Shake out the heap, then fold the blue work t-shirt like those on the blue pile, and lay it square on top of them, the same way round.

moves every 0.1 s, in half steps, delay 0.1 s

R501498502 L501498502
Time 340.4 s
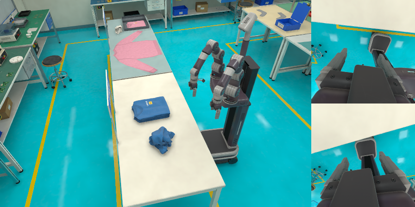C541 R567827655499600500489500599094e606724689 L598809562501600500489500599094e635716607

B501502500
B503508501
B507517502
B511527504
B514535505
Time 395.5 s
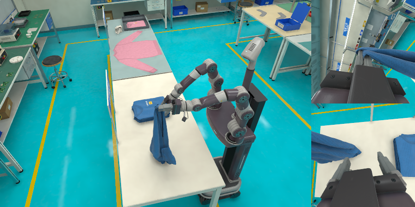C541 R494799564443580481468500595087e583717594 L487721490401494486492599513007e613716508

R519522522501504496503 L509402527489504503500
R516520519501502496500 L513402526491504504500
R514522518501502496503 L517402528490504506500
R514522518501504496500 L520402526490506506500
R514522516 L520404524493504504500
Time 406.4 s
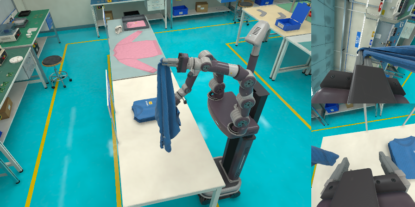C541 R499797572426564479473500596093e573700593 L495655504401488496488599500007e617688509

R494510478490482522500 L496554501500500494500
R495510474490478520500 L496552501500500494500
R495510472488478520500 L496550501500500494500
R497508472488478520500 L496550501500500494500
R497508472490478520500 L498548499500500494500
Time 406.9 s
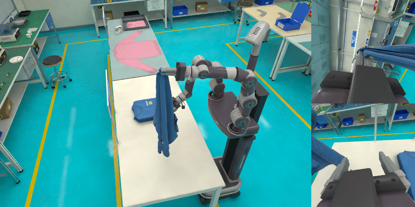C541 R496801565419545462458502591093e562709592 L493670504400493496493600499007e618688509

R497508472490478520500 L498548499502500494500e502496501
R497506472490478520500 L500548500502500494500e502496501
R500504477491480516500 L500540500500500494500e500498500
R503504482492486512500 L502528501e500500500
R503500490496492507500 L504512501501500498500e500500500
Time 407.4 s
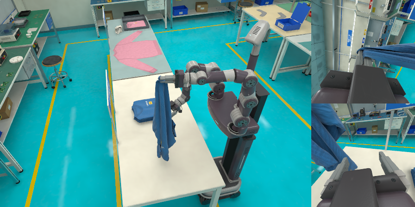C541 R495803558423528443441501581093e552720593 L491683504400499496499600500007e619688509

L504502501e498500499
Le498500499
hold
hold
hold
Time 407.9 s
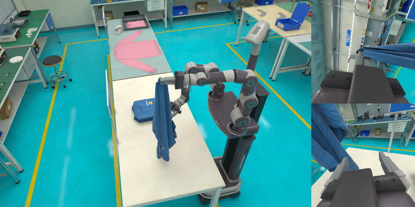C541 R495804557424524440438500579093e551722593 L491684504400500496500600500007e619688509

hold
hold
hold
hold
hold
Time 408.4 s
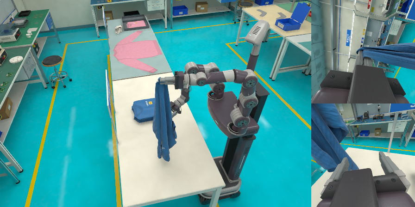C541 R495804557424524440438500579093e551722593 L491684504400500496500600500007e619688509

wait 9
R502500501
R503506503500494500500 L503490505499506504500
R505512504500490500500 L503484511500510506500
R508514508500486500500 L502482515500516506500
R509516511500484500500 L503488519499524504500
R509518511500482500500 L504494522500528500500
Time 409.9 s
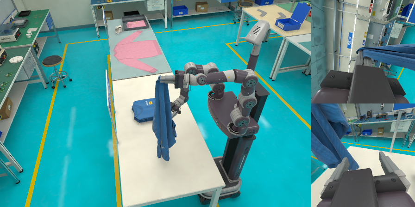C541 R496806557428525435433500574093e549724596 L491682506400496502496600500007e619687509

R511518511501480498500 L504498522499532498500
R511518511501480498500 L505498520499534498500
R509518511502480499500 L508498517499534498500
R508518508502482499500 L511500511499534498500
R508516508500484500500 L516500509500536500500
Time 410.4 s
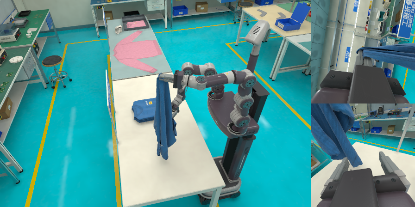C541 R498811560441526424421500562093e545729605 L492682511405498531498600500007e615687507

R508516508500486500500 L519500507500536500500
R509516506502486499500 L521500506500536500500
R509514506502486499500 L521498506498534499500
R509514506502484501500 L523498506499534502500
R510516509502484501500 L525500507499536502500
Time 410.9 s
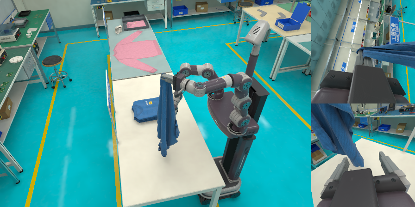C541 R499816563452527417413500550093e542734610 L496682513419500559499600500007e608688503

R508516508501486498500 L525502507500536500500
R508516508501486498500 L526500505500536500500
R509516506502486501500 L528500504500536500500
R509514506502486501500 L530500504500536500500
R509514506502486499500 L531502502500536500500
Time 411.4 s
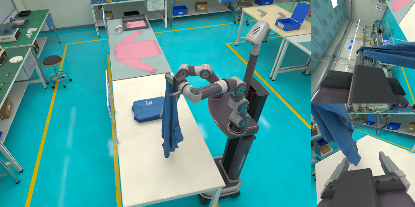C541 R501821565464529411407500538093e539738614 L502683515442500582500600500007e598692497

R507514506502486499500 L531502502499536502500
R507516506500484500500 L531502500499536502500
R507514506500484500500 L531500500500534500500
R507510504502488501500 L529500500502528501500
R507506504502492501500 L525500501502522501500
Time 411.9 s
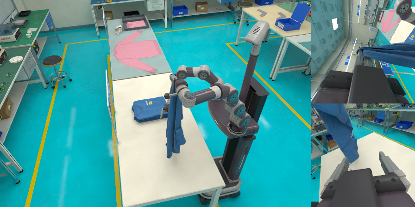C541 R502825567477530407403500524093e537743616 L510684514471501596500600499007e587698490

R506502502 L516500500
L508498500500506500500
hold
hold
hold
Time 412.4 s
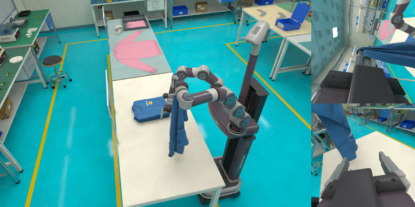C541 R503827567480531407402500521093e536744617 L513685514481501598500600499007e583701488

hold
hold
hold
hold
R501498498
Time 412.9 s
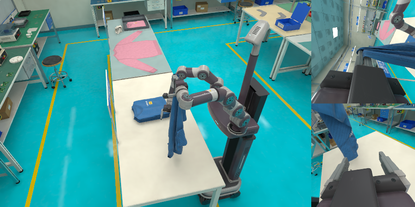C541 R503827567480531407402500521093e536744617 L513685514481501598500600499007e583701488

hold
hold
hold
L504498501
hold
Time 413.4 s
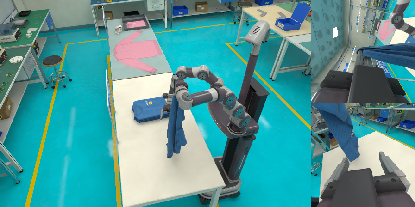C541 R503827567480531407402500521093e536744617 L513685514481501598500600499007e583701488

hold
hold
hold
hold
hold
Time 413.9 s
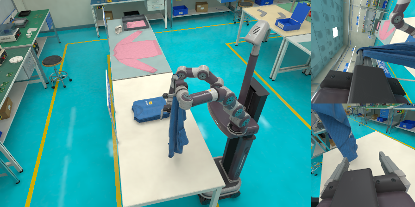C541 R503827567480531407402500521093e536744617 L513685514481501598500600499007e583701488

hold
hold
hold
hold
hold
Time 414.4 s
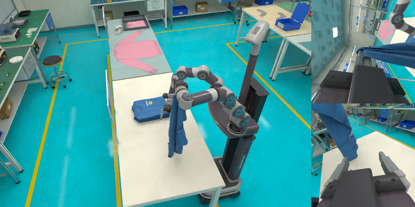C541 R503827567480531407402500521093e536744617 L513685514481501598500600499007e583701488

hold
hold
hold
hold
hold
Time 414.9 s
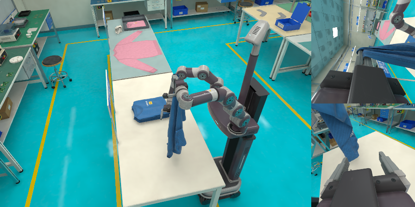C541 R503827567480531407402500521093e536744617 L513685514481501598500600499007e583701488

hold
hold
hold
hold
hold
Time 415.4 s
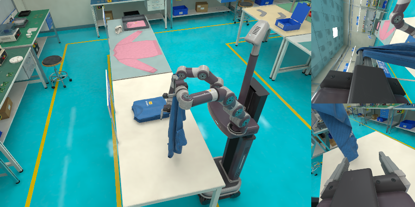C541 R503827567480531407402500521093e536744617 L513685514481501598500600499007e583701488

hold
hold
hold
hold
hold
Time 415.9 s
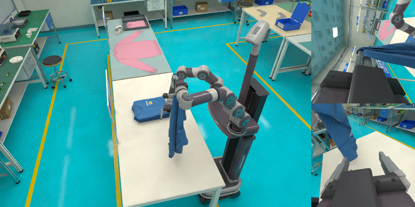C541 R503827567480531407402500521093e536744617 L513685514481501598500600499007e583701488

hold
R504490493500504500500 L496498499500494500500
R506480485500512500500 L488498499500490500500
R509470475500518500500 L482498497502486501500
R510464470500522500500 L476498496502482501500
R511460468500524500500 L474496495500478500500
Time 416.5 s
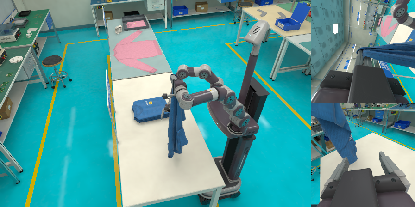C541 R503822563471531409405500530093e538740614 L509685514473500596500600500007e584700488

R510462470500524500500 L472496495500478500500
R510462470500524500500 L472496495500478500500
R510462470500524500500 L472498496500478500500
R510460470500524500500 L474498497500478500500
R512460470500524500500 L474498495500480500500
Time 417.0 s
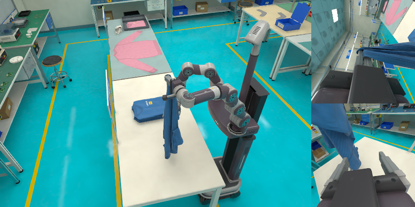C541 R506812554451531418414500551093e545728603 L501685513455500589500600500007e587698491

R510460470500524500500 L474496495500480500500
R510462470500524500500 L472496495500478500500
R510462470500524500500 L472498495500478500500
R512460470499524502500 L472498495500478500500
R512460472499524502500 L474496495500480500500
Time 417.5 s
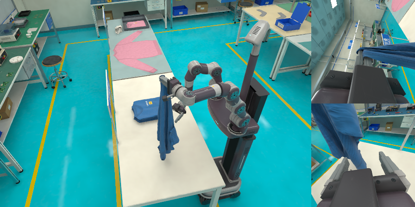C541 R508802546434531431428501569093e556718590 L493685511439501580500600500007e590696493

R509462474500522500500 L476496498500480500500
R508468477500520500500 L478498496502482501500
R509476484500516500500 L484498498501486502500
R504486493
R502494499
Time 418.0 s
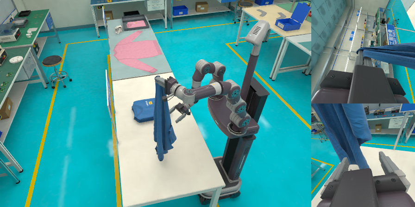C541 R510794540423531444441501581093e568710581 L486685510428500570499600500007e591694495

hold
hold
hold
L504496501
hold
